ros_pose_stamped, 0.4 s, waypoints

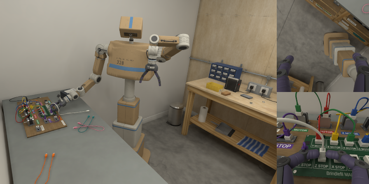R 451 -560 39, 75 -52 -40, -56 -83 2, 11, tips 0 -14 129, 0 13 129. L 314 263 379, 0 0 -100, 0 -100 0, 126, tips 0 75 146, 0 -74 147. Base. Camera 1541 517 814, -89 -25 -38, -29 95 6
right_pose: {position: {x: 0.4515, y: -0.5602, z: 0.0385}, orientation: {x: 0.801, y: -0.243, z: 0.521, w: 0.168}}
right_gripper: {position: 0.0108}
right_thumb: {thumb_x: 0.0000, thumb_y: -0.0143, thumb_z: 0.1288}
right_index: {index_x: 0.0000, index_y: 0.0131, index_z: 0.1295}
left_pose: {position: {x: 0.3137, y: 0.2635, z: 0.3786}, orientation: {x: 1.000, y: 0.001, z: -0.001, w: 0.001}}
left_gripper: {position: 0.1261}
left_thumb: {thumb_x: 0.0000, thumb_y: 0.0746, thumb_z: 0.1460}
left_index: {index_x: 0.0000, index_y: -0.0740, index_z: 0.1466}
base: {forward: 0.0000, left: 0.0000, turn_left: 0.000}

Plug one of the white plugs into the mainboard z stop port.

right_pose: {position: {x: 0.4379, y: -0.5506, z: 0.0499}, orientation: {x: 0.800, y: -0.244, z: 0.521, w: 0.172}}
right_gripper: {position: 0.0297}
right_thumb: {thumb_x: 0.0000, thumb_y: -0.0243, thumb_z: 0.1308}
right_index: {index_x: 0.0000, index_y: 0.0205, index_z: 0.1312}
left_pose: {position: {x: 0.3140, y: 0.2629, z: 0.3787}, orientation: {x: 1.000, y: 0.001, z: 0.000, w: 0.001}}
base: {forward: 0.0000, left: 0.0001, turn_left: 0.000}
